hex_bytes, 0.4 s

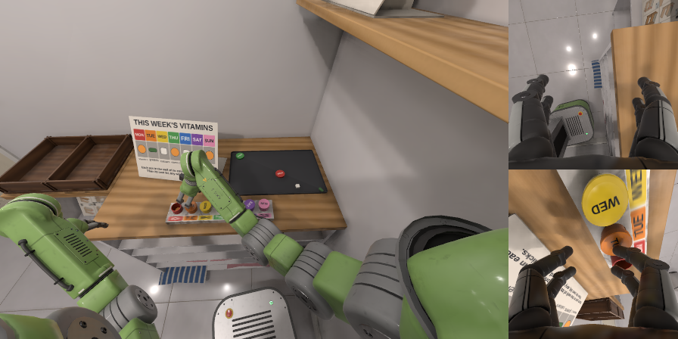R -269 621 390, -35 93 13, -35 0 -94, 57, tips 18 -37 147, 18 36 145, -18 37 146, -18 -37 146. L -560 586 173, -28 96 3, 10 0 100, 126, tips 18 74 147, 18 -74 147, -18 -74 147, -18 74 147. Base. Camera 694, 0 76 65, 100 0 0

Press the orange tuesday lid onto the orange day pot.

82E80686D8008008008958008008008008008008008008008008008007FF7FC7FE800800800000800800800800800800800800800800800800800800800
